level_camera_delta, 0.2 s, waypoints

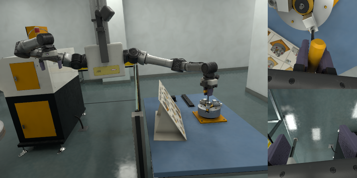R -538 165 1126, 0 100 0, -99 0 -11, 94. L 457 427 1121, -1 100 -1, 44 0 -90, 17. Base. Camera 628, -3 30 95, 100 9 0

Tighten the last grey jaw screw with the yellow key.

R500499500 L501500499500561499491 B500500500
